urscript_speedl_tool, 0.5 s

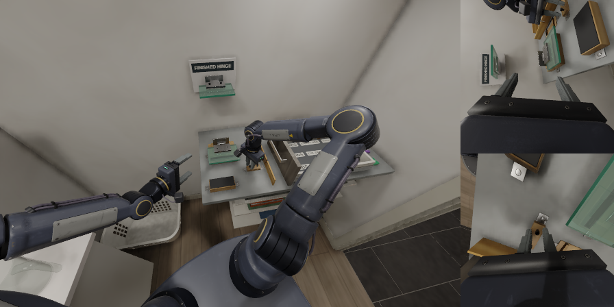R 102 619 479, 1 100 0, -64 1 76, 22. L -166 482 371, 45 28 85, -14 96 -25, 80. Base. Head -29 48. Camera 654, 0 74 67, 100 0 0

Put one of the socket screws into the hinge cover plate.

speedl(in_tool([0.000, 0.000, 0.000, 0.00, 0.00, 0.00]), a=5) # right
rq_move(255) # right
speedl(in_tool([0.000, 0.000, 0.000, 0.00, 0.00, 0.00]), a=5) # left
rq_move(70) # left
set_base([0.000, 0.000, 0.000])
set_head([0.00, 0.00])
